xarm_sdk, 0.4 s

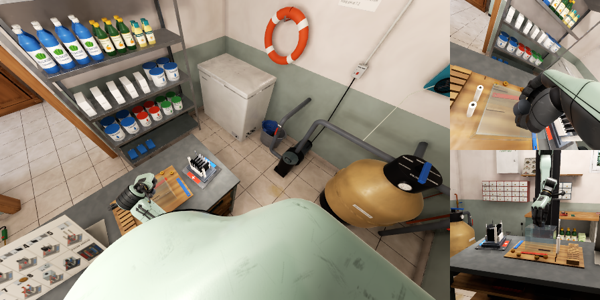R 559 53 171, 0 0 -100, 91 -41 0, 32, tips 19 28 148, 31 79 150, 8 80 149, -13 49 73. Base. Camera 84 -49 940, 43 -39 -82, -67 -74 0
arm.set_servo_cartesian([559.0, 52.8, 171.5, 180.0, -0.1, 65.5])
arm.set_gripper_position(238)
arm.move_thumb(19.3, 28.5, 148.3)
arm.move_index(31.2, 79.5, 149.8)
arm.move_middle(8.3, 80.0, 149.3)
arm.move_ring(-13.4, 48.7, 72.6)
base.move(0.0, 0.0, 0.0)

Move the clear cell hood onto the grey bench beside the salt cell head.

arm.set_servo_cartesian([559.0, 52.8, 197.7, 180.0, -0.1, 65.5])
arm.set_gripper_position(128)
arm.move_thumb(21.4, 48.3, 143.4)
arm.move_index(29.2, 69.3, 147.1)
arm.move_middle(7.5, 70.8, 145.7)
arm.move_ring(-13.4, 50.5, 67.7)
